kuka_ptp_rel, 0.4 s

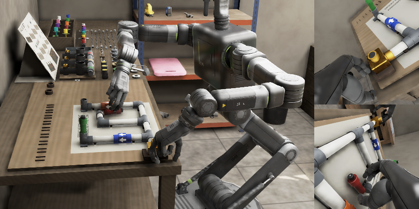R joints 99 18 -95 94 67 -45 -7, 547 81 911, 50 -5 -87, 10 100 0, 40, tips 15 19 124, 24 74 125, 6 74 125, -10 40 66, -21 39 59. L joints 88 86 -83 92 95 -52 -9, 490 503 888, 1 0 -100, -98 22 -1, 42, tips 15 -18 124, 24 -75 125, 6 -75 125, -10 -40 66, -21 -39 59. Torso joints 220. Base. Camera 969 1604 1571, -35 -86 -38, -93 36 2

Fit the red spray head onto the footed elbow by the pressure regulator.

R: PTP_REL {A1 -0.59, A2 0.56, A3 -0.47, A4 3.44, A5 -8.62, A6 -0.64, A7 4.91}
R: GRIP(40.5)
L: GRIP(41.9)
